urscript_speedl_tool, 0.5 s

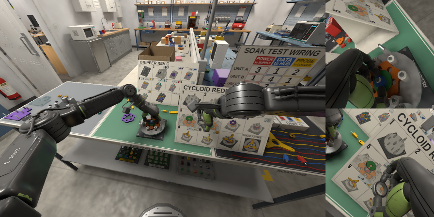R 158 342 292, 0 100 -1, -4 1 100, 17, tips 16 24 107, 17 68 108, 6 44 64, -10 42 57, -22 41 52. L -59 470 412, 1 100 1, -100 1 6, 11, tips 16 -26 106, 18 -60 108, 6 -45 64, -10 -42 57, -22 -41 52. Base. Head 0 41. Camera 1395, 0 66 75, 100 0 0

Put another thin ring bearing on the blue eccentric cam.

speedl(in_tool([0.000, 0.000, 0.000, 0.00, 0.00, 0.00]), a=5) # right
rq_move(250) # right
set_thumb([0.000, 0.000, 0.000]) # right
set_index([0.000, 0.000, 0.000]) # right
set_middle([0.000, 0.000, 0.000]) # right
set_ring([0.000, 0.000, 0.000]) # right
set_little([0.000, 0.000, 0.000]) # right
speedl(in_tool([0.000, 0.000, 0.000, 0.00, 0.00, 0.00]), a=5) # left
rq_move(212) # left
set_thumb([0.001, 0.010, 0.003]) # left
set_index([-0.004, -0.014, 0.003]) # left
set_middle([0.000, 0.000, 0.000]) # left
set_ring([0.000, 0.000, 0.000]) # left
set_little([0.000, 0.000, 0.000]) # left
set_base([0.000, 0.000, 0.000])
set_head([0.00, 0.00])
